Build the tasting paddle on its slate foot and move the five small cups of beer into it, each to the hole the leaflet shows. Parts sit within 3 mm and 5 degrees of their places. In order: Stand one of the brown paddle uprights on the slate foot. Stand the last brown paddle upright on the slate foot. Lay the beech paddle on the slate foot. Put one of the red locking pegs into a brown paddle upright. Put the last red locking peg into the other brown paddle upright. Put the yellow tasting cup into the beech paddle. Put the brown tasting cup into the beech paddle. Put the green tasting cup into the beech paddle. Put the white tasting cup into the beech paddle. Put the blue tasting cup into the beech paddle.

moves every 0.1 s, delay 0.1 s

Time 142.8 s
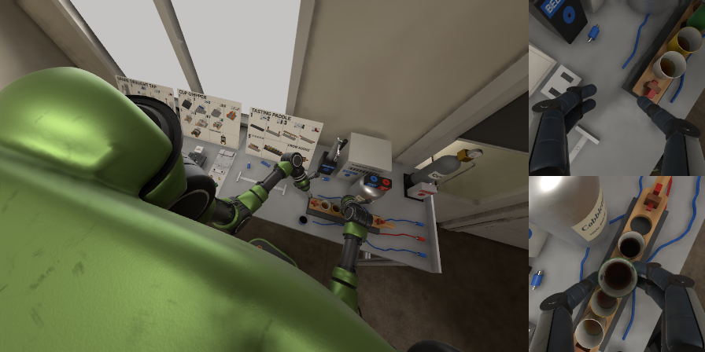C564 R605717315543590510522500403040t500471645i512529646m488528646e550656214 L556717343543590510522500403057t500537645i512464646m488463647e471655291

R500506499
R501514499
R501523499
R500527499
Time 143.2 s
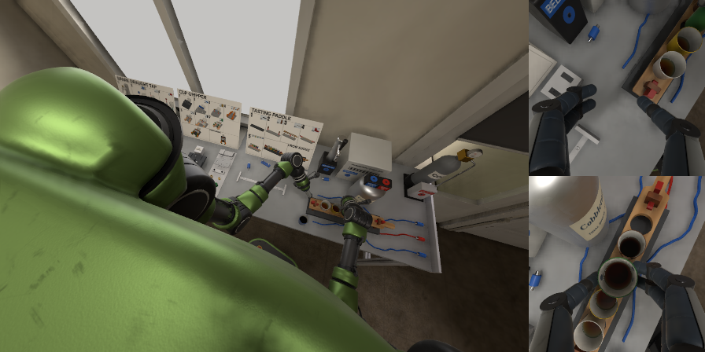C564 R606720315543590510522500403040t500471645i512529646m488528646e550656214 L556717343543590510522500403057t500537645i512464646m488463647e471655291

R500525499
R500520499
R500512500
R499506499
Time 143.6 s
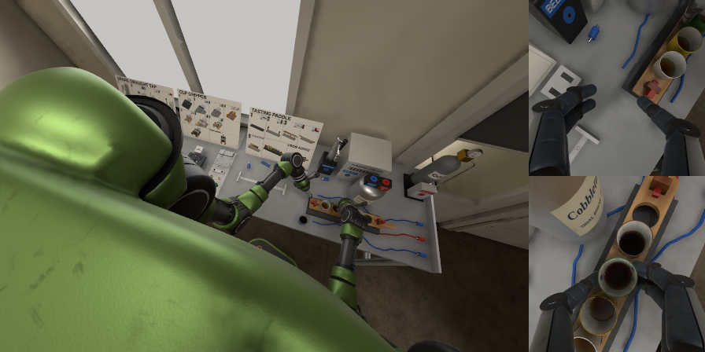C564 R606727314543590510522500403040t500471645i512529646m488528646e550656216 L556717343543590510522500403057t500537645i512464646m488463647e471655291

hold
hold
Rt500506499i500495499m500494498
Rt500502500i500498500m500498500
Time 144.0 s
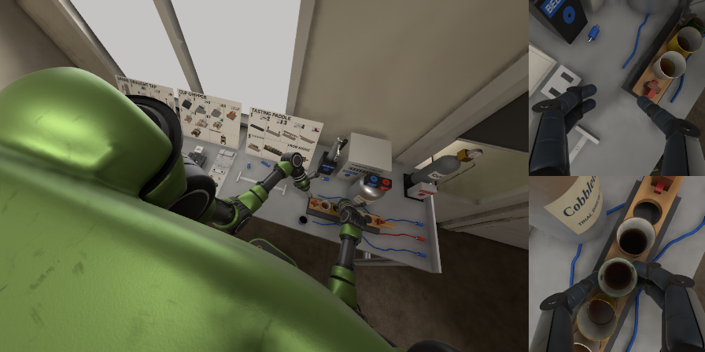C564 R606729315543590510522500403040t500471645i512529646m488528646e551656216 L556717343543590510522500403057t500537645i512464646m488463647e471655291

Rt500499500i500501500m500501500
Rt500498500i500502500m500502500
Rt500497500i500504500m500504500
Rt500496500i500505500m500505500
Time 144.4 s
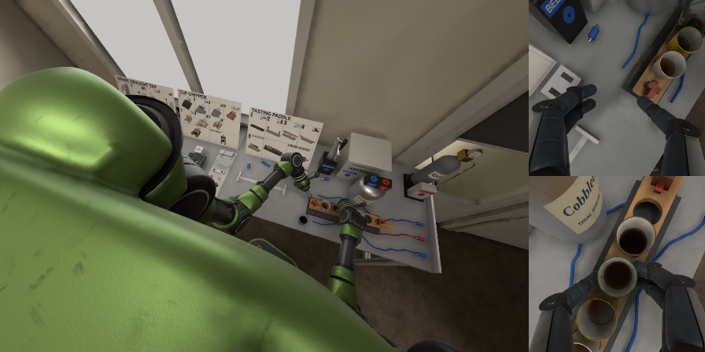C564 R606729314543590510522500403044t500469646i512530646m488530646e551656216 L556717343543590510522500403057t500537645i512464646m488463647e471655291

Rt500494500i500506500m500506500
hold
hold
Rt500498500
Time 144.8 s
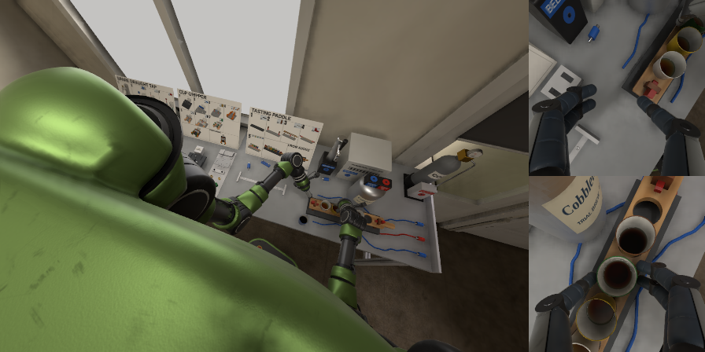C564 R606729314543590510522500403055t500464646i512536646m488535646e551656216 L556717343543590510522500403057t500537645i512464646m488463647e471655291

hold
hold
R500490500
R499479500
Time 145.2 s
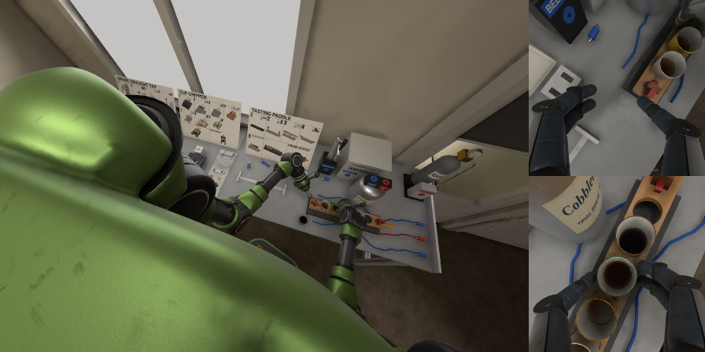C564 R606729314543590510522500403057t500463646i512536646m488536646e550656216 L556717343543590510522500403057t500537645i512464646m488463647e471655291

R497463499
R492452498500499500500t500496500i500504500m500504500
R479449495500496500500
R464455492500494500500t500497500i500503500
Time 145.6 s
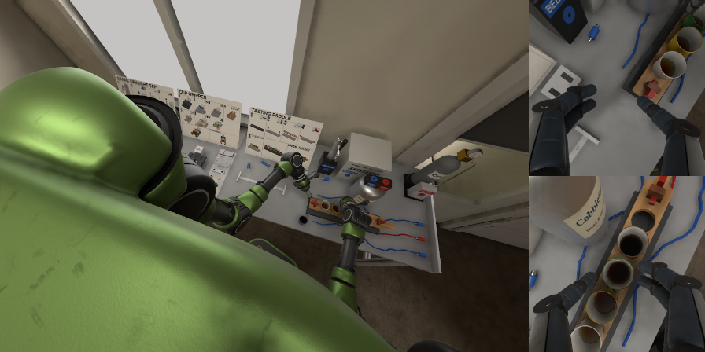C564 R605717314543590511523501403060t500461646i512538646m488537646e549656212 L556717343543590510522500403057t500537645i512464646m488463647e471655291

R448470490500491499500
R438483488500490499500
R432492487500488499500
R430496487500488500500
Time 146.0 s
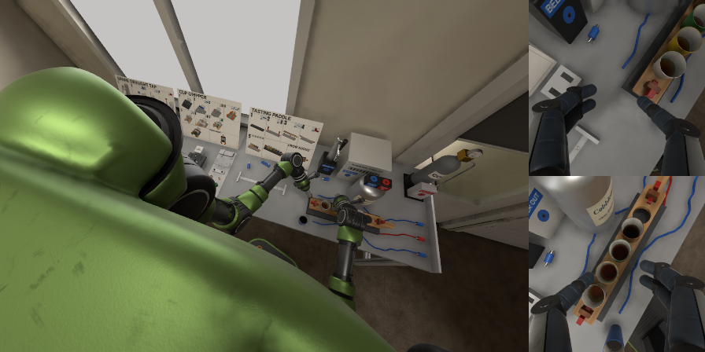C564 R588707312542589515533500405063t500459646i512540646m488539646e547655202 L556717343543590510522500403057t500537645i512464646m488463647e471655291

R430499487500487500500
R430501487500487500500
R433507488500488500500
R439516489500489501500
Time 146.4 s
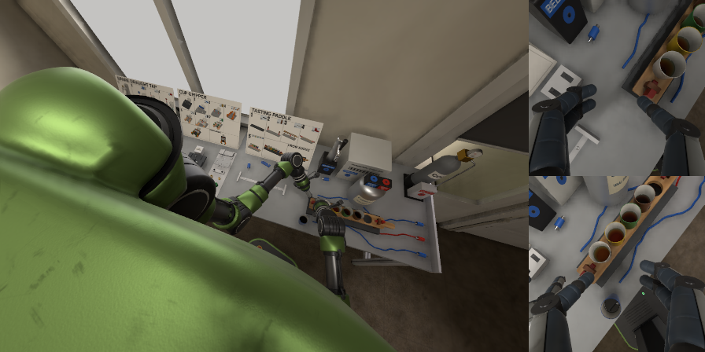C564 R565707308541589521546500411063t500459646i512540646m488539646e552654194 L556717343543590510522500403057t500537645i512464646m488463647e471655291

R453529491500492501500
R468539493500494501500
R482538496
R491530498
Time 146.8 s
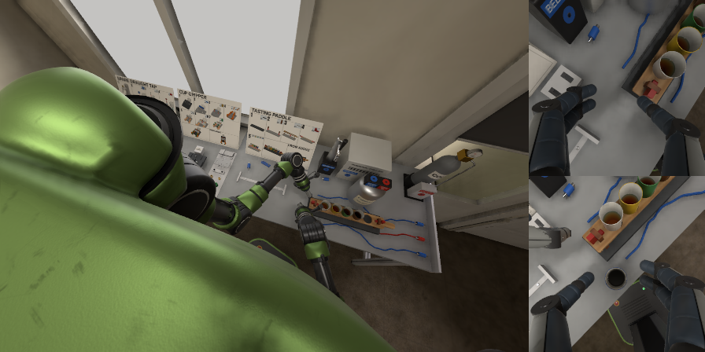C564 R551716305539589524553500415063t500459646i512540646m488539646e555654194 L556717343543590510522500403057t500537645i512464646m488463647e471655291

R496519499
hold
hold
hold
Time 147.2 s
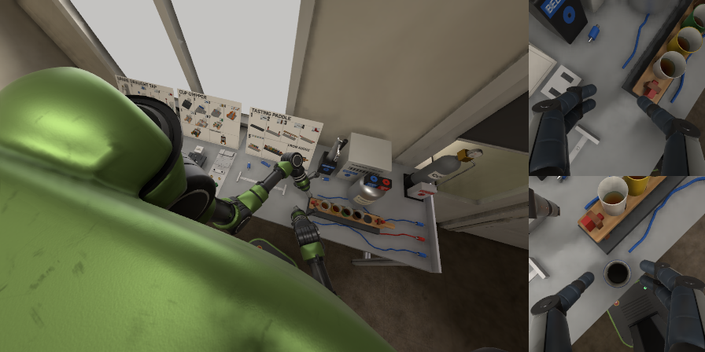C564 R549723305538589525554500416063t500459646i512540646m488539646e555654194 L556717343543590510522500403057t500537645i512464646m488463647e471655291

hold
R500506499
R500513500
R500522500
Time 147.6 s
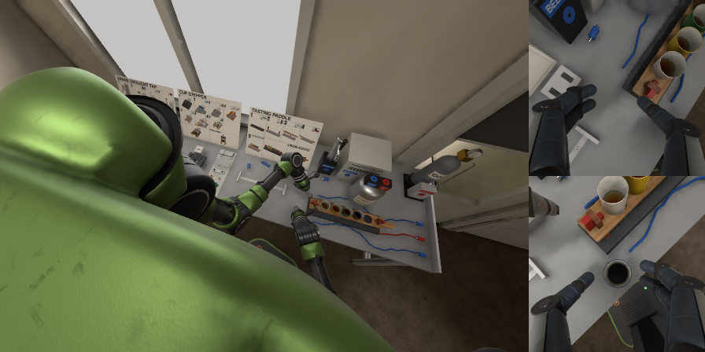C564 R549724305538589525554500416063t500459646i512540646m488539646e555654195 L556717343543590510522500403057t500537645i512464646m488463647e471655291

R499526500t500504500i500496500m500496500
R499525499t500505500i500495500m500495500
R499520499t500505500
R499512499t500505500i500495500m500495500
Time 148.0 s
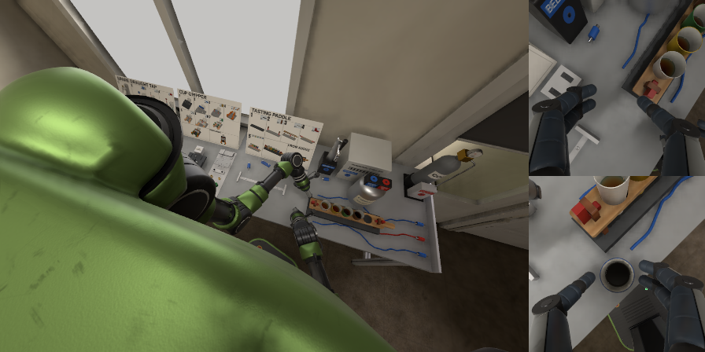C564 R549732305538589525554500416057t500463646i512536646m488536646e555654197 L556717343543590510522500403057t500537645i512464646m488463647e471655291

Rt500505500i500495500m500495500
Rt500505500i500495500m500495500
Rt500505500i500495500m500495500
Rt500505500i500495500m500495500
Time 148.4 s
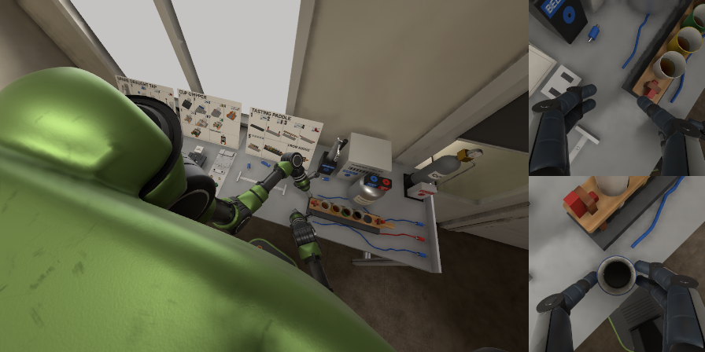C564 R549734305538589525554500416046t500468646i512531647m488531646e555654198 L556717343543590510522500403057t500537645i512464646m488463647e471655291

Rt500505500i500495500m500495500
Rt500500499i500501500m500496500
Rt500503499i500498500m500499500
R500500499t500506498i500496499m500497499
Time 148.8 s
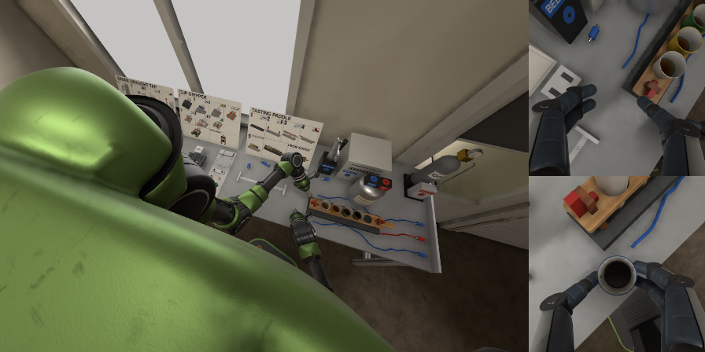C564 R549734305538589525554500416043t500469646i512530647m488528647e555654198 L556717343543590510522500403057t500537645i512464646m488463647e471655291

Rt500510498i500493498m500495499
R500495499i500492498m500494498
R500487499
R502473500
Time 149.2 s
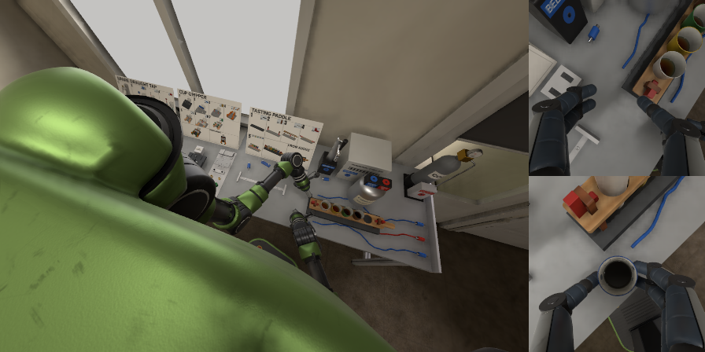C564 R549733305538589525554500416041t500471645i512529646m488528646e555654197 L556717343543590510522500403057t500537645i512464646m488463647e471655291

R505460500500501500500m500494499
R516453499500502500500
R530453499500504500500
R545460500500505500500
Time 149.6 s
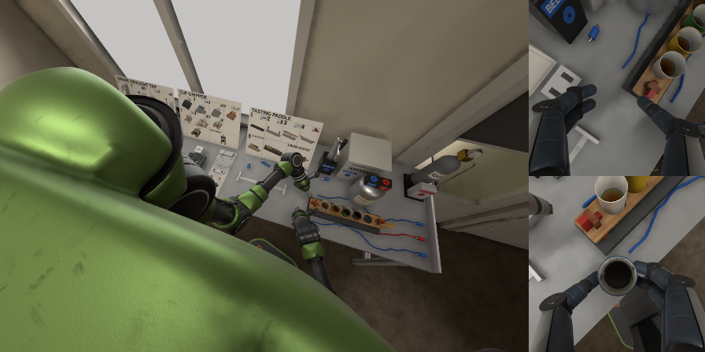C564 R551723305538589524554500416041t500471645i512529646m488528646e555654194 L556717343543590510522500403057t500537645i512464646m488463647e471655291

R556470500500507499500
R562478500500508499500
R565482500500508499500
R566484500500508500500
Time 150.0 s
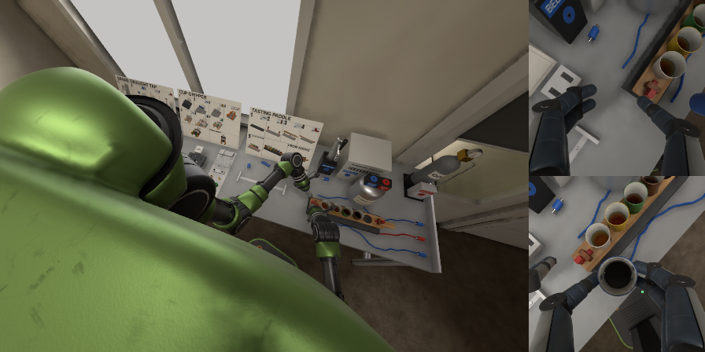C564 R570711306539589521547500412040t500471645i512529646m488528646e548654193 L556717343543590510522500403057t500537645i512464646m488463647e471655291

R566485500500508500500
R566485500500508500500
R566484500500508499500
R567484500500508499500
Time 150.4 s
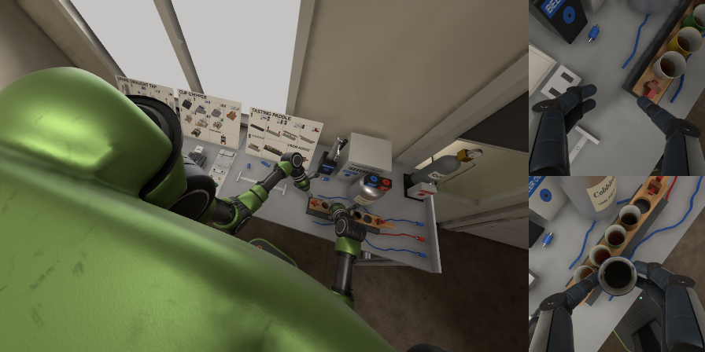C564 R592706306540590517539501408040t500471645i512529646m488528646e544655201 L556717343543590510522500403057t500537645i512464646m488463647e471655291

R567485499500508499500
R566486499500508500500
R566487499500508500500
R561495500499508500500
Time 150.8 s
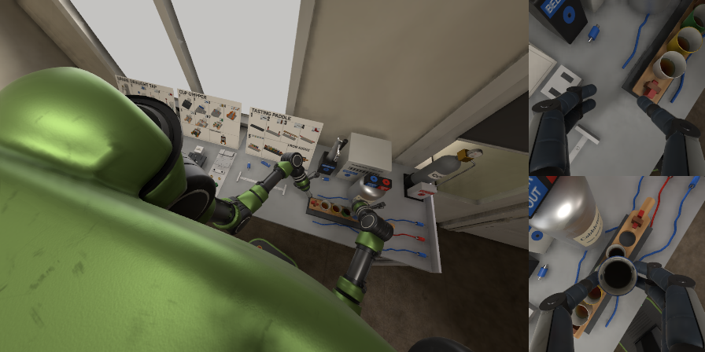C564 R614702306542590514530501405040t500471645i512529646m488528646e548656212 L556717343543590510522500403057t500537645i512464646m488463647e471655291

R552509500499507499500
R538524499499505499500
R524535499500503499500
R512537499
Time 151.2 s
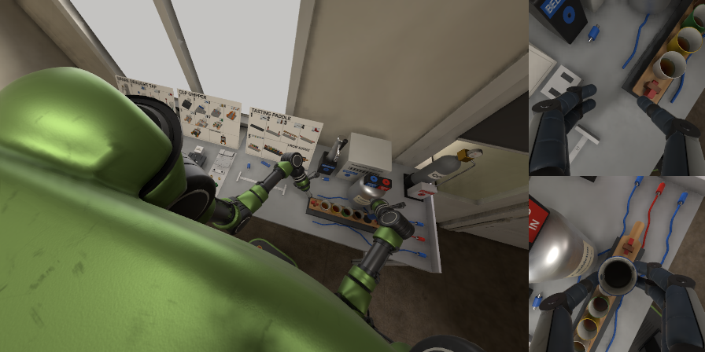C564 R631706306543590510523500403040t500471645i512529646m488528646e553656219 L556717343543590510522500403057t500537645i512464646m488463647e471655291

R504532499
R500522499 L499500499
R499512499
hold
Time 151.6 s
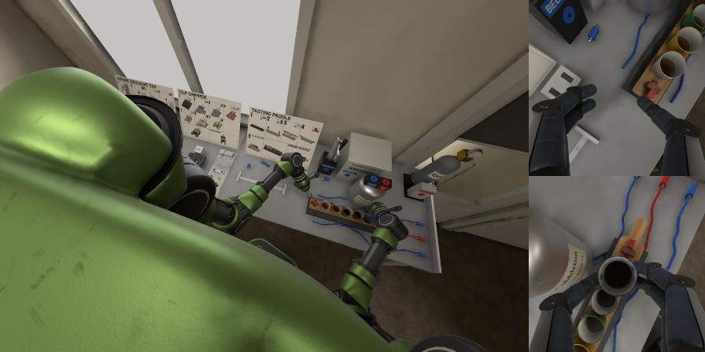C564 R633716306543590510523500403040t500471645i512529646m488528646e554656220 L556717343543590510522500403057t500537645i512464646m488463647e471655291

hold
hold
hold
R499507500
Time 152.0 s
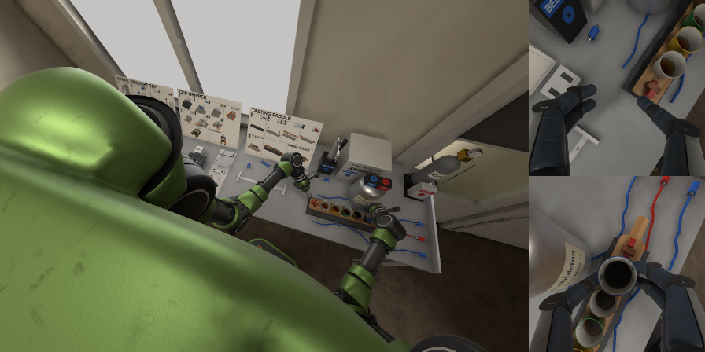C564 R633717306543590510523500403040t500471645i512529646m488528646e554656220 L556718343543590510522500403057t500537645i512464646m488463647e471655291

R499515500
R499524501
R499527500
R499526499
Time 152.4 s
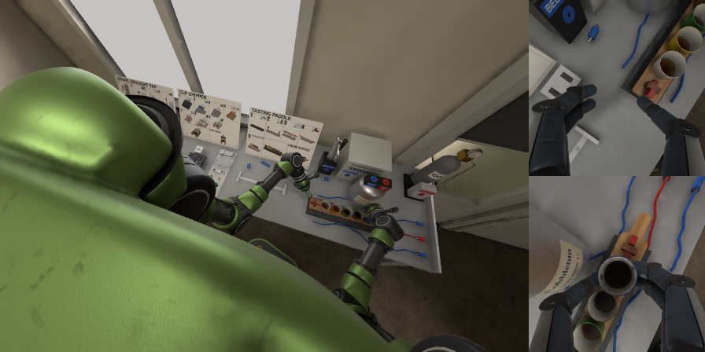C564 R633722306543590510523500403040t500471645i512529646m488528646e555656221 L556718343543590510522500403057t500537645i512464646m488463647e471655291

R499520499
R500512499
R500506500
hold
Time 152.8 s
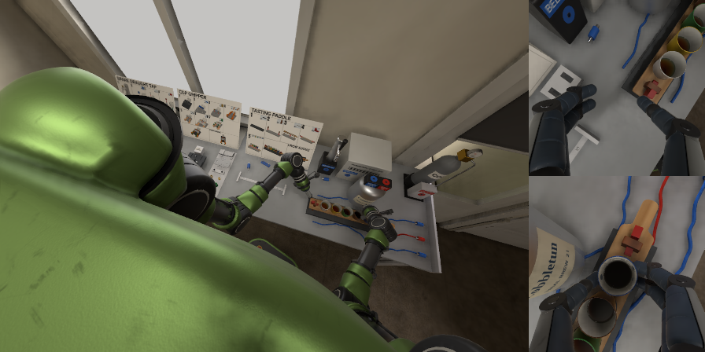C564 R633728306543590510523500403040t500471645i512529646m488528646e556656222 L556718343543590510522500403057t500537645i512464646m488463647e471655291

hold
hold
R499501499t500506499i500494499m500495499
Rt500502500i500498500m500498500
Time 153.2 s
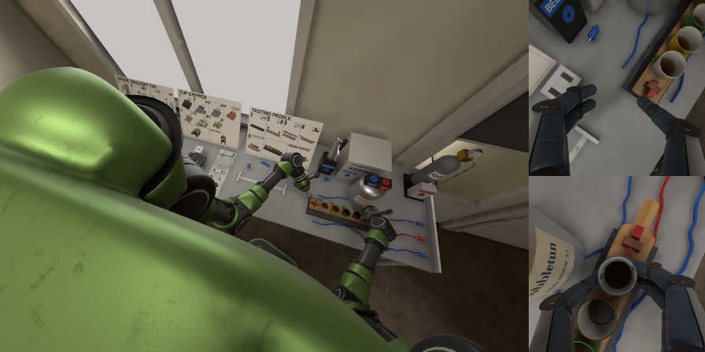C564 R633729306543590510523500403040t500471645i512529646m488528646e556656222 L556718343543590510522500403057t500537645i512464646m488463647e471655291

Rt500499500i500501500m500501500
Rt500498500i500502500m500502500
Rt500497500i500503500m500504500
Rt500496500i500504500m500505500
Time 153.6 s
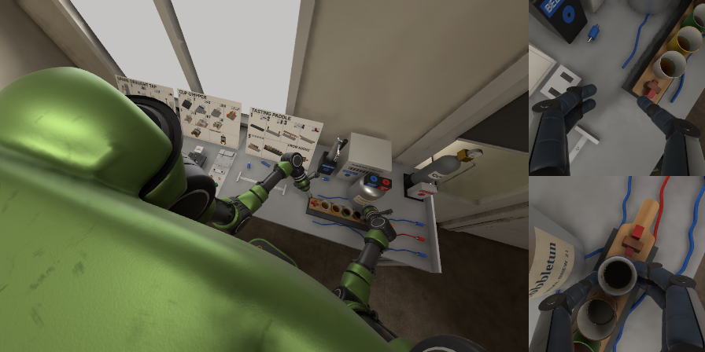C564 R633729306543590510523500403044t500469645i512531646m488529646e556656222 L556718343543590510522500403057t500537645i512464646m488463647e471655291

Rt500494500i500505500m500508500
Rm500508500
Rm500504500
Rt500498500
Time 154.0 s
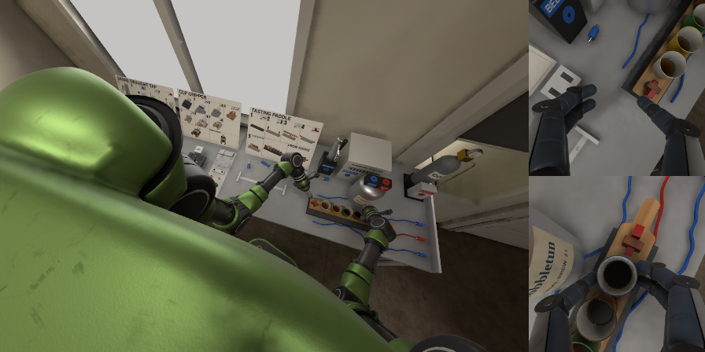C564 R633729306543590510523500403055t500464645i512535646m488536646e556656222 L556718343543590510522500403057t500537645i512464646m488463647e471655291

Ri500501500
hold
hold
R499490499 L498494494t500509500i500491500m500492500
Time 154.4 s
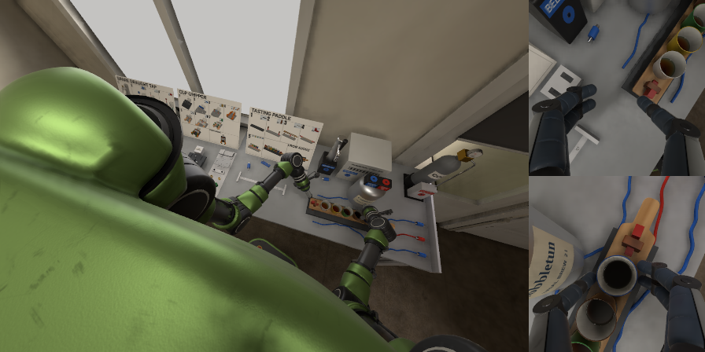C564 R633729306543590510523500403057t500463645i512536646m488537646e556656222 L556718343543590510522500403057t500537645i512464646m488463647e471655291

R499480499 L496488487t500512500i500488500m500489500
R500465496 L492480477
R502454492t500496500i500505500m500504500 L490474470
R506452478t500488500i500512500m500511500 L489470466
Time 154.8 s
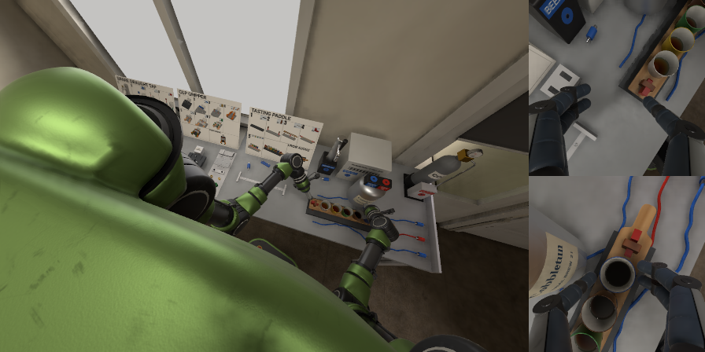C564 R633722306543590510523500403057t500463645i512536646m488537646e554656220 L554713338543590510523500403077t500548645i512454646m488453647e467656286

R511455465 L489470466
R514463456 L490475472
R514470454 L493481479
R512477462 L496489488
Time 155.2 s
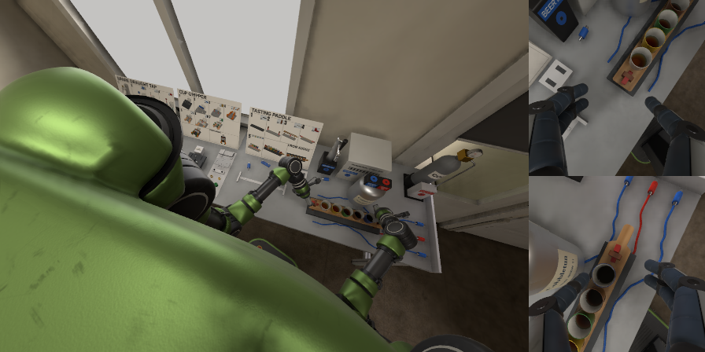C564 R637708295543590511523501403079t500451645i512547646m488547646e550656216 L551704329543590510523500403079t500549645i512452646m488452647e461656280

R509484472 L498494494
R505490484
R502495491
hold
